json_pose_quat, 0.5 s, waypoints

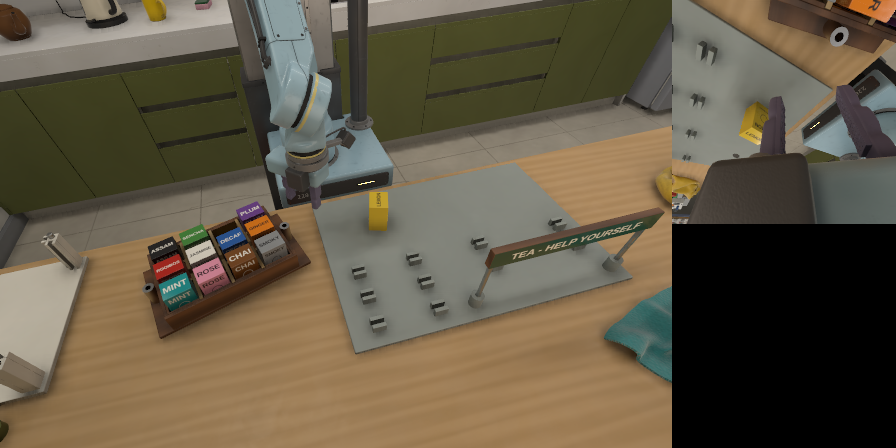R 433 -47 130, -1 -1 -100, -71 -71 1, 46. Base. Camera 899 -95 555, -68 13 -72, 24 97 -6
{"arm": {"position": [0.433, -0.047, 0.130], "rotation": [0.004, 0.924, -0.382, -0.003], "gripper": 0.046}, "base": [0.000, 0.000, 0.000]}

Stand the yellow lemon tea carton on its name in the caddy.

{"arm": {"position": [0.418, 0.104, 0.108], "rotation": [-0.001, 0.987, -0.161, 0.000]}}
